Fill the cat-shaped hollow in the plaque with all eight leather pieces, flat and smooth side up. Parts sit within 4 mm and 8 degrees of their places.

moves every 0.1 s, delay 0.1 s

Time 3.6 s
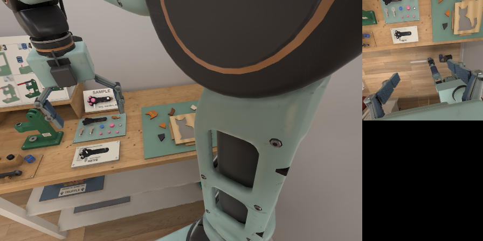C545 R443578329500600500593500538138e512503276

hold
B502497497
B507491489
B513482478
B517475469
B520471465
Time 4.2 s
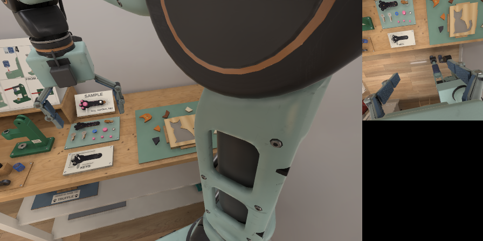C545 R443578329500600501593500538138e511503274

B520471464
B517475469
B513481476
B508489486
hold
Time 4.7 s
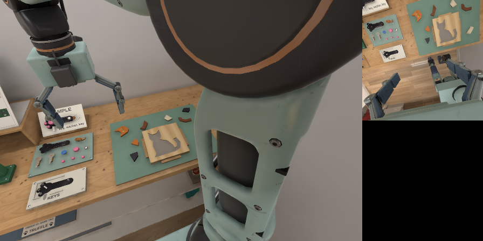C545 R443578329499600500593501538138e511503275

hold
hold
hold
hold
hold
R501503503500501500460
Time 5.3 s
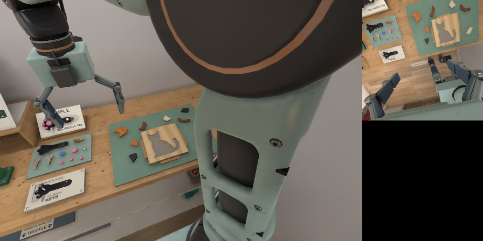C545 R443578329500600500593500538138e512503276

R501508509500502500460
R502514517500504500460
R503520524500505500460
R505526533500507500460
R505531540500509500460
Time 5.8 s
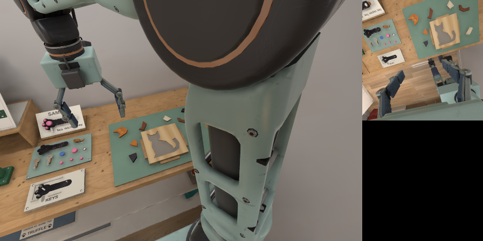C545 R444584336500600500595500533108e509504279

R505533543500509500460
R506534543501509500460
R506534541501509501470
R506535541501509501500
R506536541501509500500
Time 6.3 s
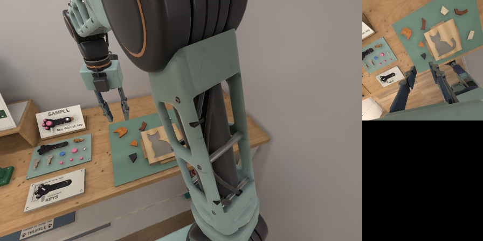C545 R446601358500600500599500516035e499509292

R505537541501509500500
R505537539501509500500
R505538538501509500500
R505539537501508501500
R505540537501508501500
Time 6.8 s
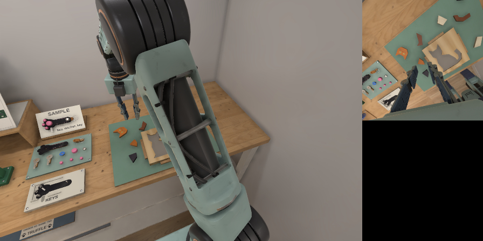C545 R449621380500600500600500499034e489520310

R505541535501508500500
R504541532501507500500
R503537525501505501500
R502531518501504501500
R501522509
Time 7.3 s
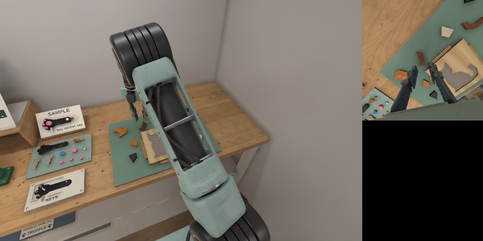C545 R451644398500600500599500486034e483538327

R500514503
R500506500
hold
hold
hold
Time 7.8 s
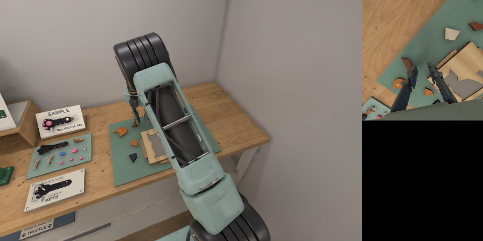C545 R451650400499600500599501485034e483539329

hold
R499496500
R497493501
R489492505500499500500
R480494510500498500500
R475501512500497500500
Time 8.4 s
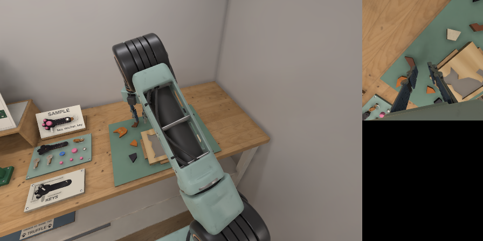C545 R448647401499600500599501486034e482540329

R477507511
R486509506500499500500
R495509502
R499505500
hold
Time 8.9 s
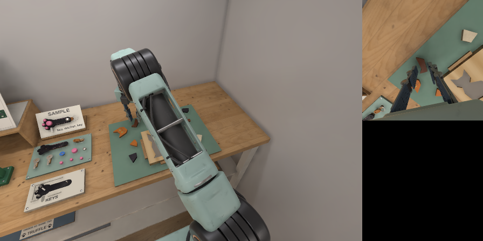C545 R440650405500600500599500488034e478549333

hold
R500500500
hold
R500503500
R500506500500499500500
R500508500
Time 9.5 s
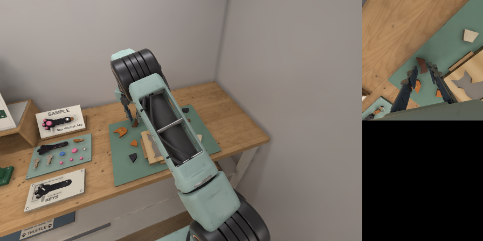C545 R440651405499600500599501489034e478549333

R500509500
R500507500
R500505500
hold
R500501500
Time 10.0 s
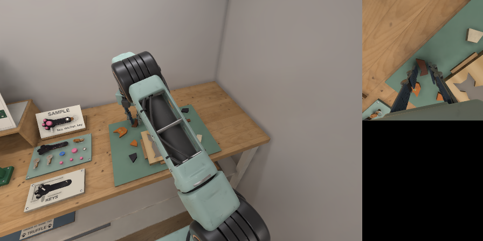C545 R440655405499600500599501489034e478550333

R500500500500500500482
hold
hold
hold
hold
hold
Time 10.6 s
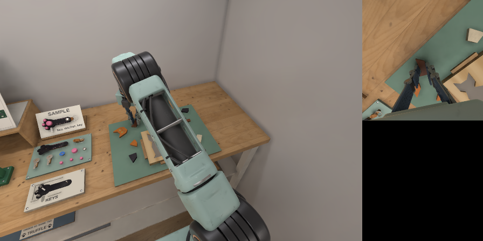C545 R440655405499600500599501489020e478550333

R500500500500500500495
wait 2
R500495500
R501489499
R505481494500499500500
R509476486500496500500
R517478474500492500500
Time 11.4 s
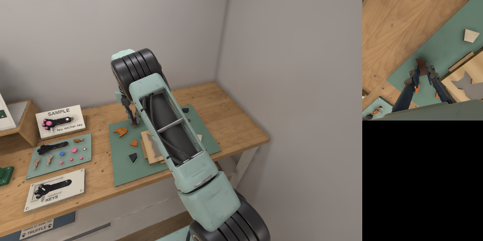C545 R441650404499600500599501490020e479547332

R526485462499490500500
R531491456499488500500
R532494455499487499500
R531498454499487499500
R531500455499488499500
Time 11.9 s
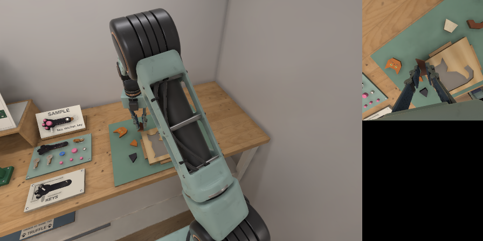C545 R456643382499600501599501511020e491523315

R532501456499488499500
R531503457499488500500
R525507464499489500500
R519510473499492499500
R511512484499496499500
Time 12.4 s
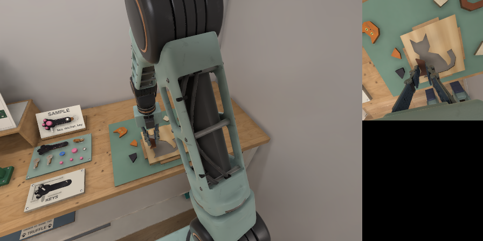C545 R472645361499600501595501532020e500513305

R504511493
R500506499
hold
hold
R500500500
